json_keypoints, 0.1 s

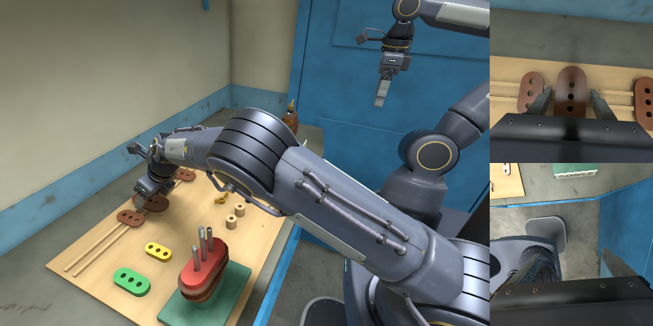R 199 -321 288, 0 0 -100, 0 -100 0, 110. L 721 113 38, 50 -1 -86, -1 -100 0, 68. Base. Camera 250 502 534, 34 -76 -56, -91 -42 2
{"right": {"points": [199.6, -320.6, 408.4, 199.3, -255.5, 288.4, 199.2, -385.5, 288.3]}, "left": {"points": [660.4, 113.4, 141.6, 720.2, 68.7, 37.9, 721.2, 157.0, 37.9]}, "base": [0.0, 0.0, 0.000]}

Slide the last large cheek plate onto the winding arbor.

{"right": {"points": [199.4, -320.7, 408.3, 199.4, -255.6, 288.3, 199.3, -385.6, 288.3]}, "left": {"points": [660.0, 113.0, 138.8, 719.8, 78.9, 35.0, 720.5, 146.1, 35.1]}, "base": [0.1, 0.0, 0.000]}
